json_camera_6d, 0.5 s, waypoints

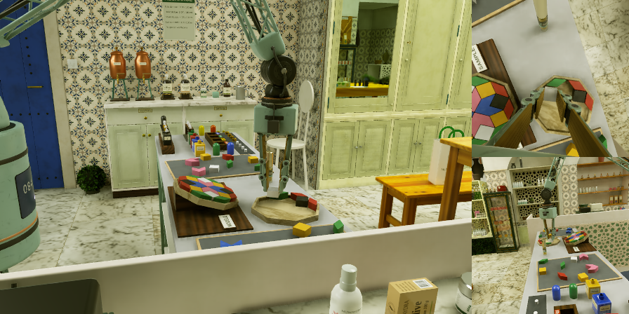R 116 81 1146, -1 96 27, 97 8 -24, 34. Camera 1204, 1 -96 -27
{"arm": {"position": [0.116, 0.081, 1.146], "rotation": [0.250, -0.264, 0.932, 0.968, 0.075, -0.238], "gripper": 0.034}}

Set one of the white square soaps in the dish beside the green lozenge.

{"arm": {"position": [0.116, 0.101, 1.152], "rotation": [0.250, -0.265, 0.931, 0.968, 0.074, -0.239], "gripper": 0.024}}
